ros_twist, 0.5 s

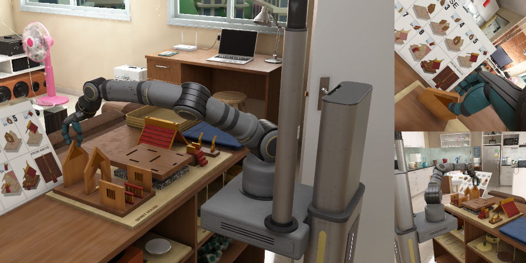R 630 209 164, 0 0 -100, 100 -1 0, 25, tips 13 20 105, 20 58 105, 5 58 105. Base. Camera -419 1183 728, 48 -80 -36, -86 -52 0

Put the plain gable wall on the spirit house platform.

twist: {linear: {x: 0.002, y: 0.000, z: -0.026}, angular: {x: 0.00, y: 0.00, z: 0.00}}
gripper: {position: 0.009}
thumb: {thumb_x: 0.000, thumb_y: 0.012, thumb_z: 0.000}
index: {index_x: 0.000, index_y: -0.017, index_z: 0.000}
middle: {middle_x: 0.000, middle_y: -0.014, middle_z: 0.000}
cmd_vel: {linear: {x: 0.000, y: 0.000}, angular: {z: 0.000}}
